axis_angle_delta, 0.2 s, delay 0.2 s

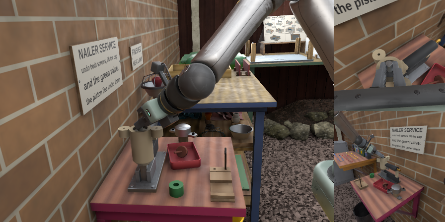R 602 -11 185, 68 -43 -59, -54 -84 0, 12. Camera 429 643 441, 15 -94 -32, -99 -13 -6

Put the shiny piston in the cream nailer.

position: 0.1 0.0 -1.1; rotation: 0.59 0.81 0.00 1.1; gripper: 0.0
